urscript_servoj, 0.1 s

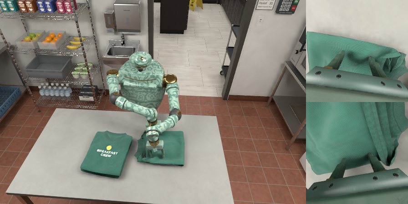R joints 108 -15 -98 63 -105 87 52, 480 182 46, -1 18 -98, 1 -98 -18, 65. L joints 84 17 -51 61 92 -135 -100, 674 222 46, 14 19 -97, 3 -98 -19, 72. Torso joints 224. Base. Camera 1528 335 1297, -74 -12 -66, -16 99 0
servoj([1.8763, -0.2687, -1.7144, 1.1080, -1.8271, 1.5201, 0.8994]) # right
rq_move(105) # right
servoj([1.4614, 0.2972, -0.8916, 1.0729, 1.6119, -2.3535, -1.7500]) # left
rq_move(88) # left
set_torso([0.224])
set_base([0.000, 0.000, 0.0000])

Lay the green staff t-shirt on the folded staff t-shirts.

servoj([1.8780, -0.2614, -1.7137, 1.1186, -1.8277, 1.5194, 0.9033]) # right
servoj([1.4624, 0.2933, -0.8921, 1.0694, 1.6098, -2.3514, -1.7503]) # left
set_base([0.000, 0.000, -0.0001])
